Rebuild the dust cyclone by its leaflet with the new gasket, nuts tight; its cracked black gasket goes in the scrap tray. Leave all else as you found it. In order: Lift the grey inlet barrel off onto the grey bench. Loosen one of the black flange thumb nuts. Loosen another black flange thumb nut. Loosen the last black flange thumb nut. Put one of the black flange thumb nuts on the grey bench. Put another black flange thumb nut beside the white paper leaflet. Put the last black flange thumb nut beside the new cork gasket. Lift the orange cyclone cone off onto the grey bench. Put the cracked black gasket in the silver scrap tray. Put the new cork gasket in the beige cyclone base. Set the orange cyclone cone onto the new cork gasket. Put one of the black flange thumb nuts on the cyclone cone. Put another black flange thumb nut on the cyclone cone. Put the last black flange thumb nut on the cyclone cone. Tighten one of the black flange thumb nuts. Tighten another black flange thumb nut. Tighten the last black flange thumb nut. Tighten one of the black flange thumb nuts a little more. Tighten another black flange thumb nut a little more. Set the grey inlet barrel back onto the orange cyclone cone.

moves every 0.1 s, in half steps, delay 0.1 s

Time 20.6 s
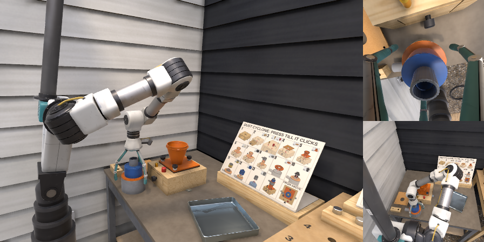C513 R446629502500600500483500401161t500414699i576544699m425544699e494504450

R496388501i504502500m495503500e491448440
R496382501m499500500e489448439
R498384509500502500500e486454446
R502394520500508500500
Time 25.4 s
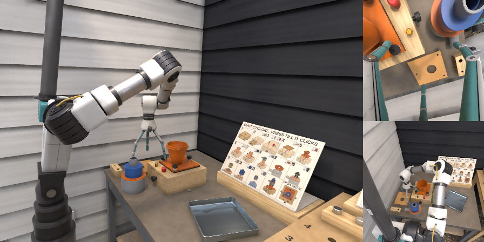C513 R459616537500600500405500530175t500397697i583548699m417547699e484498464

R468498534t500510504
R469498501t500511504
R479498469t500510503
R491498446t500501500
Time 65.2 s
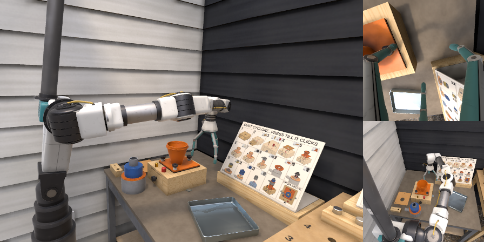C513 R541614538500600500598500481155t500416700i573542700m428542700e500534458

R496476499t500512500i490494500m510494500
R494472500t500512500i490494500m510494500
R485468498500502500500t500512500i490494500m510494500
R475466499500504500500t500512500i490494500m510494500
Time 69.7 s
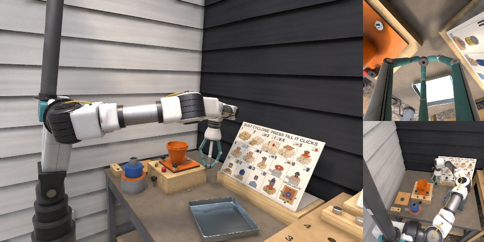C513 R540619508492600497576504435021t500483698i516509699m486508699e507531432

R515608444500518500500
R505598465
R499576482
R497556490
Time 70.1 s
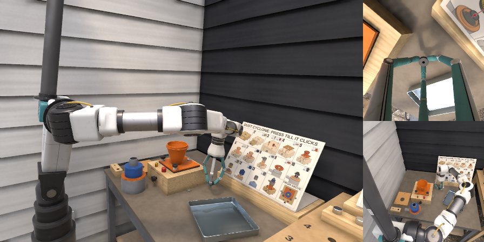C513 R543636499491600498570504428021t500483699i516509699m486508699e509539424

R497536497
R498522499
R498512501
hold
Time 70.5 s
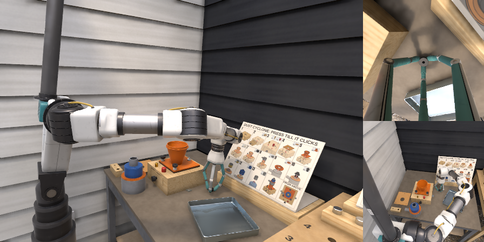C513 R543642498491600498569504428021t500482699i516509699m486508699e509543424

hold
R496498501
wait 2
R496496501500502500500t500504499i493496498m506497498
Rt500501500i500500501m500500501
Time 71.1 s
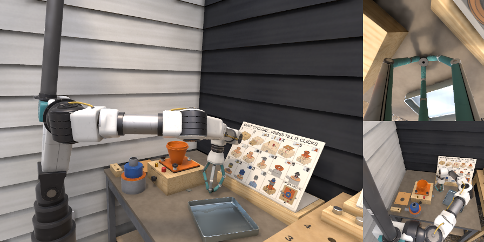C513 R543643498492600498569504428021t500482699i516509699m486508699e509543424

R498496501t500499500i501500500m499500500
Rt500498500i501500500m499501500
R498488501t500498500i501501499m499501499
R496478499t500497500i502501500m498501500
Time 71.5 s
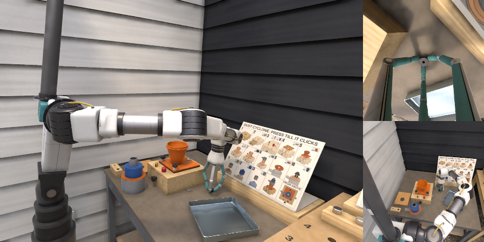C513 R543643498491600498569504428025t500481699i518510700m484509700e509543424

R495460497t500494500i505503500m494504500e500480494
R490442495500504500500m494503500e498466486
R476424488499524498500i503502500e499456469
R458410483499550496500m498501500e497446453
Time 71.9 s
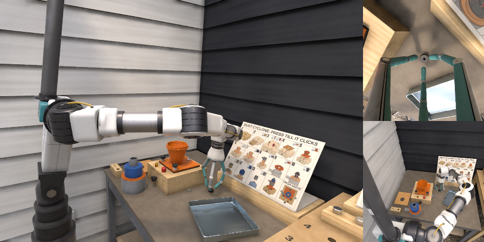C513 R542637498491600498568504427038t500474699i522512700m478513699e509540423

R439412484498574494500e495444445
R428420489499592496500e491442448
R424432495499600496500e491448461
R423442501499604498500
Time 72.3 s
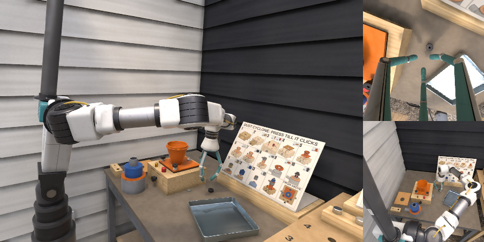C513 R534624496494600501536503407039t500474699i523513700m477513699e508531415

R424446503499604498500
R424450505500606500500
R425450507502606499500
R423450508502606501500
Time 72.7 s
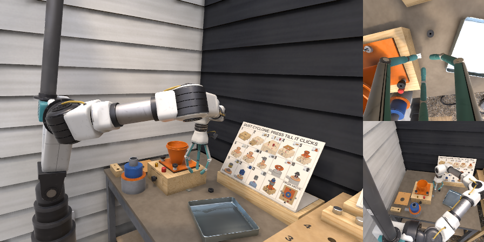C513 R523616497497600504480503402039t500474699i523513700m477513699e507523410

R419450509504606501500e485456485
R414454512505604503500e484452496
R408464520505600503500
R404476528503590503500
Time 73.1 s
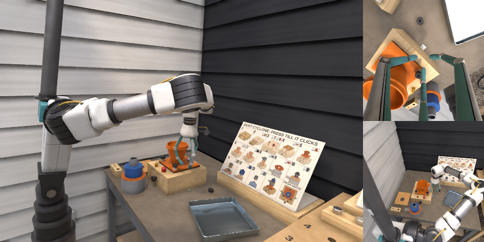C513 R511609499500600507431505428039t500474699i523513700m477513699e504516407

R416500535503566503500
R438520537501540504500
R463534529
R480538518
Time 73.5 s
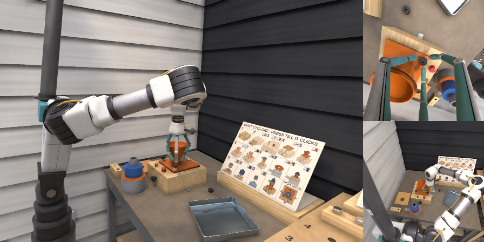C513 R499609504501600508410505456039t500474699i523513700m477513699e503511412

R490532507
R494522502
R496512501
hold
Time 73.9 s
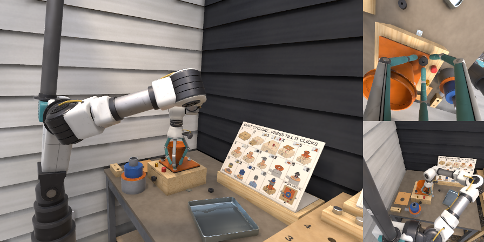C513 R497614506500600508409504458039t500474699i523513700m477513699e504513416

hold
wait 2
Rt500504500i495497500m505497500
R496498501501502498500t500510500i490494500m509495500
Rt500511500i489494500m510494500
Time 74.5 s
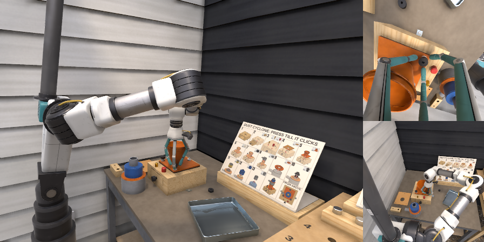C513 R497615506500600508409504458037t500475699i522512700m478512699e504513416

R496498501499500498500t500505500i495497499m504498500
R498492501t500501499i496498498m503498498
R498486501t500505498i491495496m509495496
R498476501500500500500t500510497i486492495m514492495
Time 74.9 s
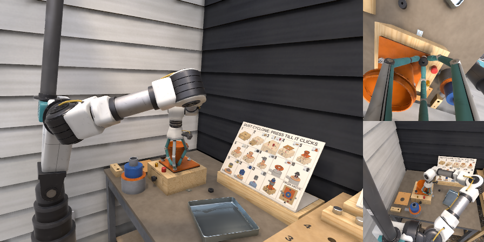C513 R497615506501600509409505458024t500482700i516509700m483509700e504513416

R498468499t500510497i485492495m514492495
R500466494i486492495
R506466486500502500500
R520480469500508500500t500510497e497496459
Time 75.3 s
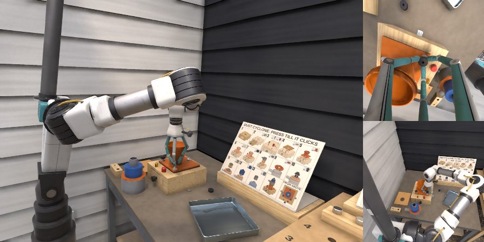C513 R497611506501600509409505458022t500482699i514509699m485509699e504512415

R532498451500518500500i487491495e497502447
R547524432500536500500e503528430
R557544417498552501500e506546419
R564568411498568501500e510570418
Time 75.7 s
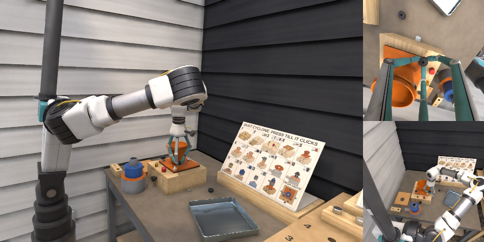C513 R502610499502600509406505466022t500482699i514508699m485509699e503511408

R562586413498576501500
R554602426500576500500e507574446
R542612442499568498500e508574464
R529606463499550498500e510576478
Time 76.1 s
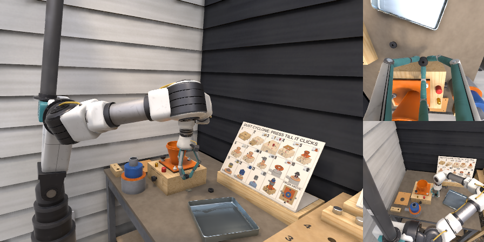C513 R511620487504600507400504498022t500482699i514508699m485509699e504521396

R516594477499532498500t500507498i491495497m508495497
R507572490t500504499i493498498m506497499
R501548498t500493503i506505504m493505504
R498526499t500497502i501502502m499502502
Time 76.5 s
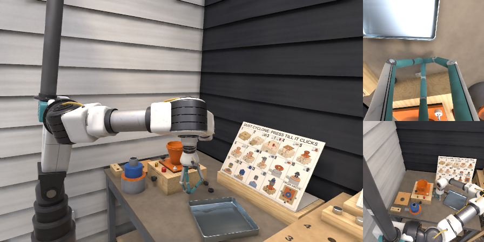C513 R516638480506600506403504525000t500492696i504501696m495502696e506532394

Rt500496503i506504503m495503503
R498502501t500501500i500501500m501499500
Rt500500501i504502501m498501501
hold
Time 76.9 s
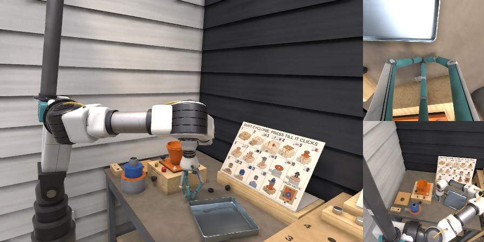C513 R516642480506600506404504526009t500487699i509505699m491505699e506533395

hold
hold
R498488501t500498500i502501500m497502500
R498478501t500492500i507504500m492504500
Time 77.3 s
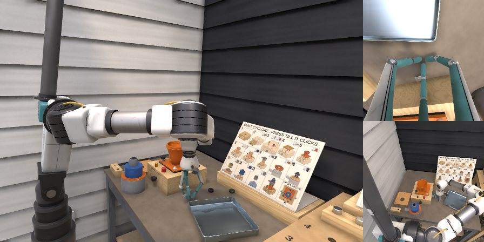C513 R516642480506600506403505526011t500488700i511506699m490506699e506533395

R504462501500504500500t500487500i511507500m488507500
R517450501499510502500t500484500i514508500m486508500
R542444502497530505500t500483500i515509500m485509500
R568444503495554510500t500483500i515509500m485509500
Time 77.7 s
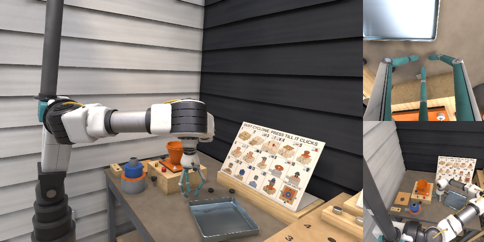C513 R517637480506600506404504527039t500474700i522513700m478513699e506532394

R588454502491574513500t500484500i515509500m485509500
R598468499489588513500t500484500i515509500m485509500e508494543
R602484493487596512500t500484500i515509500m485508500
R604494491486598510500t500483500i515508500m485508500
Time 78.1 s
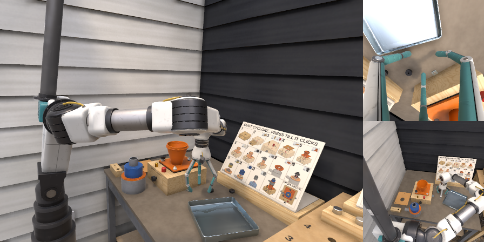C513 R529630480501600501418500558084t500452700i542524700m458524700e506530397

R607506490484596509500t500483500i515508500m485508500
R607516490483588507500t500483500i515508500m485509500
R596530493487568504500t500484500i515509500m486509500
R577540499492544500500t500484500i515509500m486509500
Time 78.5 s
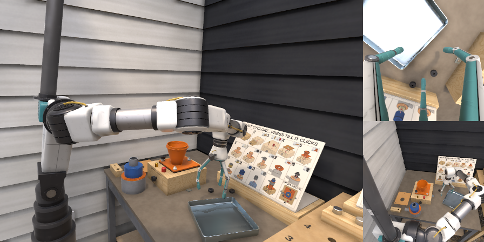C513 R545631478493600494458503591129t500428700i561535700m438535700e508532408

R549542503t500484499i514509499m486508499
R528540504t500487499i511506499m488506499
R514530504499502498500m493504500
R505520503
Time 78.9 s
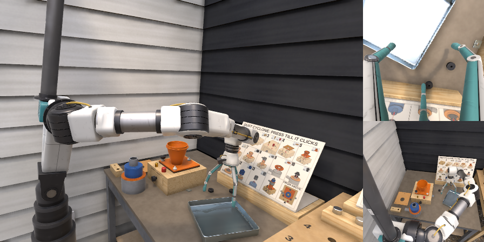C513 R556637478491599492476506597172t500407699i580546699m420546699e509538416

R501510502
hold
hold
hold
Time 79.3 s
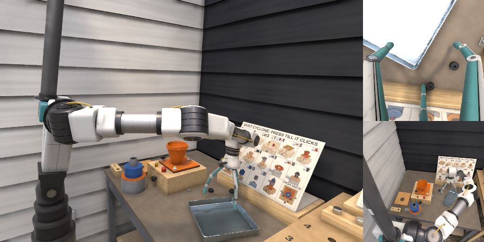C513 R557640478491599492476506597175t500404699i583547699m417548700e509540417

hold
R495496506
R495496510
R492496517
R488498518
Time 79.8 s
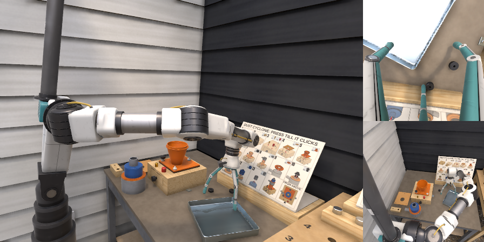C513 R556640479491599492476506597175t500404699i583547699m417548700e509540418

R485498519
R483496520
R483496520
R483496521
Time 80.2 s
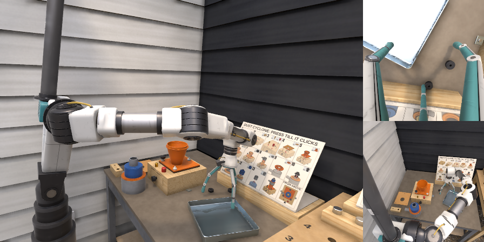C513 R555640482491599491476506597175t500404699i583547699m417548700e509540419

R483496521
R485498519
R484498517
R482498518
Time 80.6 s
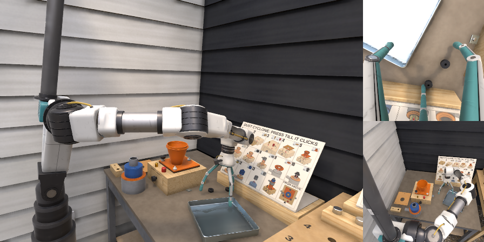C513 R553640485491599491476506597175t500404699i583547699m417548700e509540421

R480496516
R480496516
R477496513
R476496511
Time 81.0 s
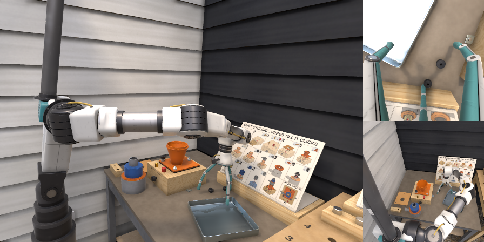C513 R550640487491599491476506597175t500404699i583547699m417548700e509539422

R475496507
R476496505
R478498502
R482498501
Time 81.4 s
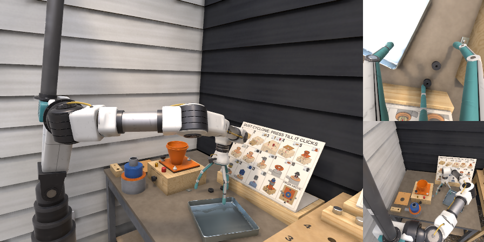C513 R547640489491599491476506597175t500404699i583547699m417548700e509539422

R486498502
hold
hold
hold
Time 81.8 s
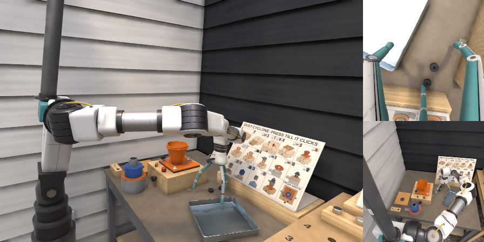C513 R545641489491599491476506597175t500404699i583547699m417548700e509538421

R500488500t500504501i496498501m502499500
R504478501t500509501i492495501m507496500
R510462499t500512500i489494500m510494500
R508444500500498500500t500511500i490495500m509495500e499478504
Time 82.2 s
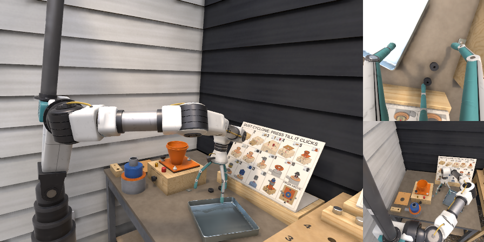C513 R545640489491599491476506597169t500409700i578545700m421546700e509538421

R490422503500490500500t500510499i491495499m509495499e496462495
R467402509502476499500t500511500i490494500m509495500e494446487
R444390516504450501500t500511500i490494500m509495500
R428390519507426502500t500512500i489494500m510494500
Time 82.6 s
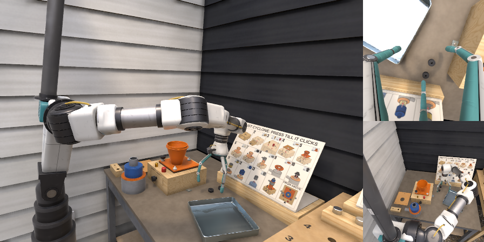C513 R544627490492599492469505595134t500427700i563536699m435538700e509532420

R424398520507408504500t500511500i490494500m510494500
R424406520507400504500t500512500i490494500m510494500
R430414518506398505500t500512500i489494500m510494500
R434420517506396505500t500512500i489494500m510494500
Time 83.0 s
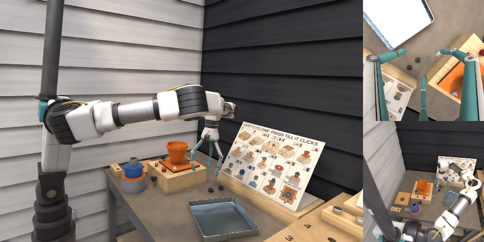C513 R533612493494600493429501570104t500442700i550529699m448530700e507524416

R438424516506396505500t500512500i490494500m510494500
R440428517506396505500t500512500i490494500m510494500e492474494
R443430519506396505500t500512500i490494500m510494500
R446434522503396503500t500512500i490494500m511494500
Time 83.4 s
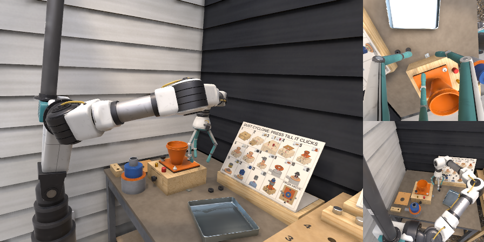C513 R524600495496600493402498521072t500459700i536521699m461522700e506519414

R445438526503396503500t500512500i490494500m511494500
R444446531503396503500t500505500i496498500m511494500
R442454537503398503500t500505500i496498500m505497500
R439462542503396503500t500501500i499500500m501500500e496486528
